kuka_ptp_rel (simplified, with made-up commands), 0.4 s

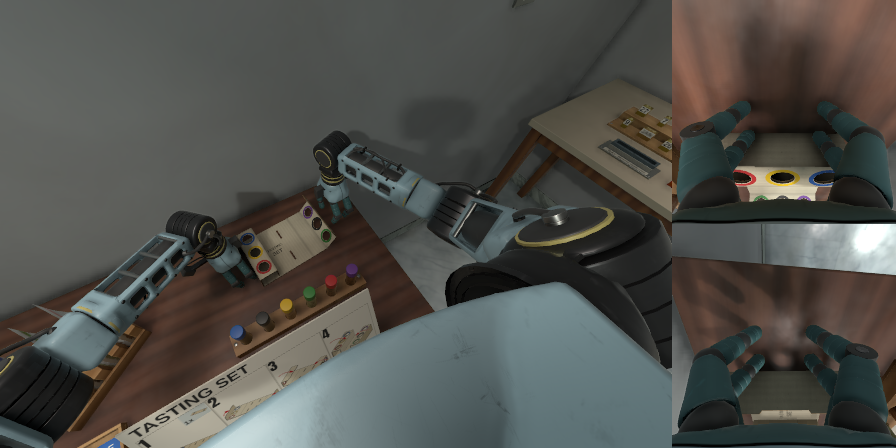R joints 31 31 -34 74 41 -88 -163, 510 -282 824, 0 1 -100, -100 -4 0, 45, tips 19 -30 131, 19 31 131, -19 31 132, -19 -31 131. L joints 53 10 -79 59 -119 69 51, 498 16 798, 1 -14 -99, 100 4 0, 69, tips 19 42 131, 19 -43 131, -19 -42 131, -19 42 131. Torso joints 786. Base. Camera 113 -39 1472, 45 -29 -84, -54 -84 0

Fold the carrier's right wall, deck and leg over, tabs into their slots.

R: PTP_REL {A1 1.07, A2 -5.12, A3 -3.90, A4 -2.55, A5 -4.23, A6 0.82, A7 4.36}
R: GRIP(44.6)
L: PTP_REL {A1 0.05, A2 -0.28, A3 0.02, A4 -0.49, A5 0.07, A6 -0.03, A7 -0.21}
L: GRIP(68.3)
